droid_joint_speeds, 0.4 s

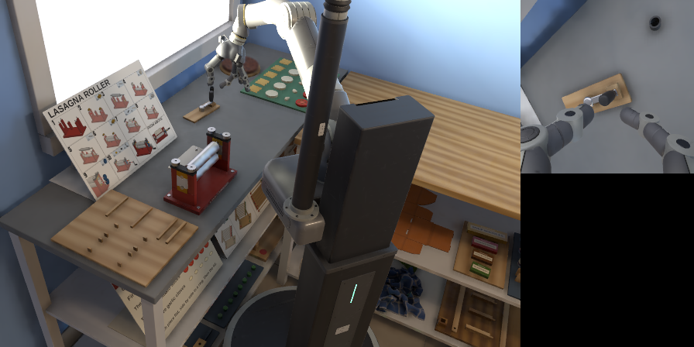R joints 2 55 2 60 1 77 52, 785 87 972, 5 38 -92, 9 -92 -37, 31, tips 0 -28 176, 30 125 157, 0 26 178, -30 125 157. Torso joints 778. Base. Camera -829 659 1870, 71 -35 -62, -39 -92 8

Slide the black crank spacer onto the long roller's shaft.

[-0.14, 0.25, -0.06, -0.21, -0.03, -1.03, -0.19, 0.80, 0.000, 0.000, 0.000, 0.000, 0.000, 0.000, 0.000, 0.000, 0.000, 0.000, 0.000, 0.000, 0.000, 0.000, 0.000, 0.000]
